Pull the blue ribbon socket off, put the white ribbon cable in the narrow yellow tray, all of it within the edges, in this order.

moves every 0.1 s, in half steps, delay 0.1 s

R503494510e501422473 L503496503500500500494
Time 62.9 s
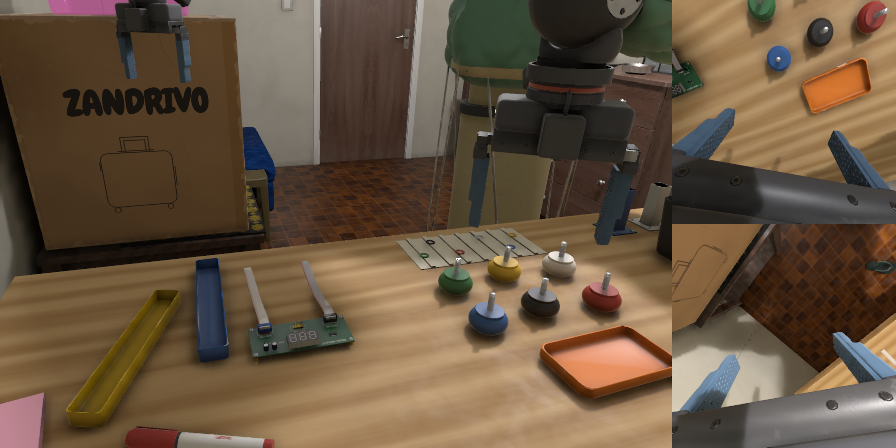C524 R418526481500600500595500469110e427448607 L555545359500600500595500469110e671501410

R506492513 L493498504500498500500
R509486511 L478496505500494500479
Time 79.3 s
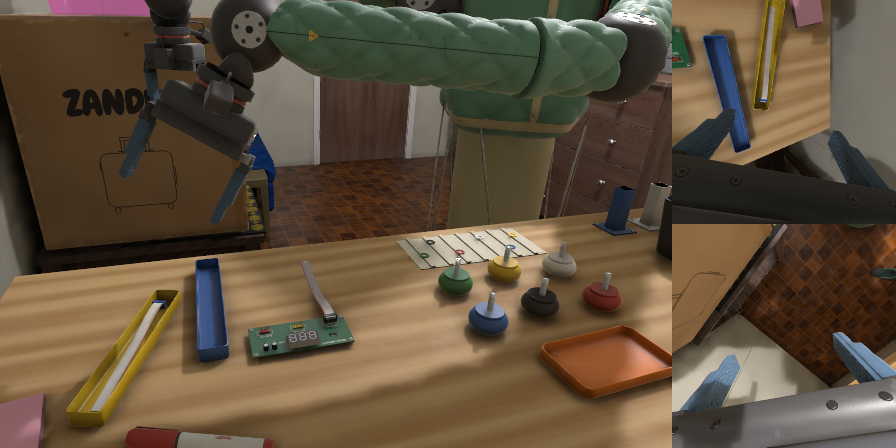C524 R423544496500600500595500469110e437443615 L453548385454587482411454509109e602507425

hold
hold
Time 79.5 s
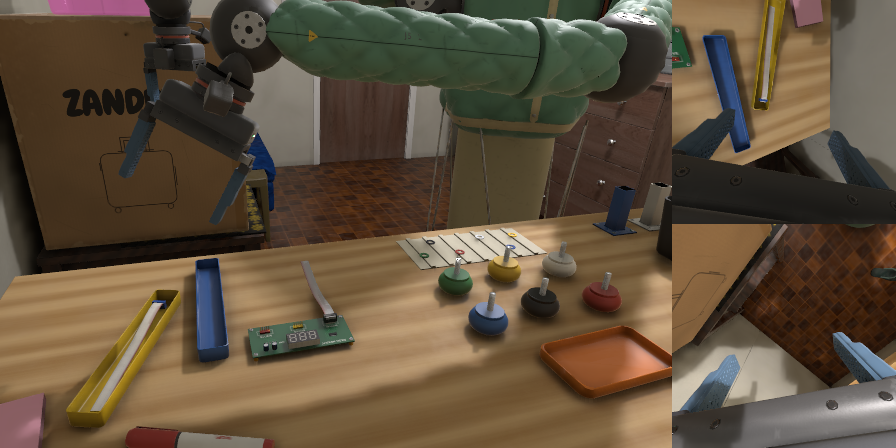C524 R423544496500600500595500469110e437443615 L453548385454587482411454509109e602507424

hold
hold
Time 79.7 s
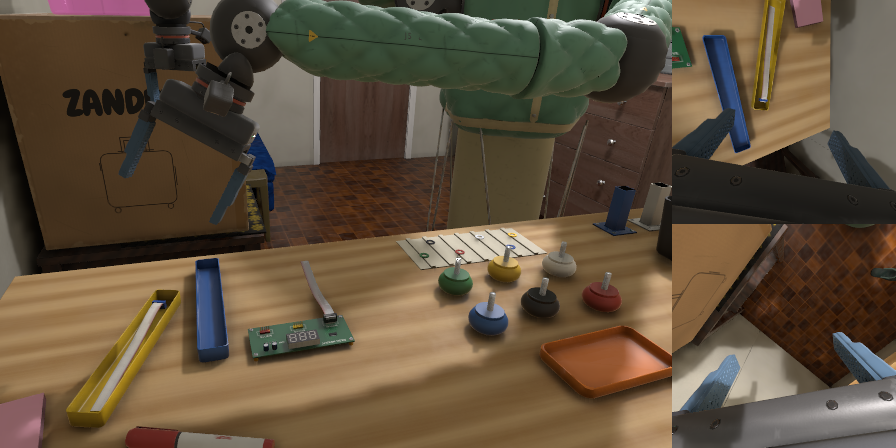C524 R423544496500600500595500469110e437443615 L453548385454587482411454509109e603507424

done
